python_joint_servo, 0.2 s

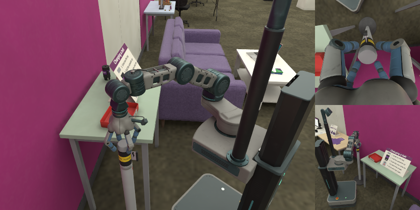R joints 21 -99 54 44 -1 83 2, 320 451 158, 0 0 -100, 23 97 0, 70, tips 0 -45 157, 44 0 157, 0 44 158, -44 0 157. Torso joints 582. Base. Camera -269 854 833, 57 -59 -56, -72 -69 0
arm.servo_j([0.367, -1.733, 0.938, 0.762, -0.010, 1.444, 0.036])
arm.gripper.move(0.070)
arm.move_thumb(0.000, -0.045, 0.157)
arm.move_index(0.044, 0.000, 0.157)
arm.move_middle(0.000, 0.044, 0.158)
arm.move_ring(-0.044, 0.000, 0.157)
torso.move(0.582)
base.move(0.000, 0.000, 0.000)

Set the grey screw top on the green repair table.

arm.servo_j([0.380, -1.742, 0.955, 0.747, -0.018, 1.441, 0.555])
arm.gripper.move(0.062)
arm.move_thumb(0.000, -0.041, 0.156)
arm.move_index(0.038, 0.000, 0.156)
arm.move_middle(0.000, 0.037, 0.157)
arm.move_ring(-0.038, 0.000, 0.156)
torso.move(0.587)
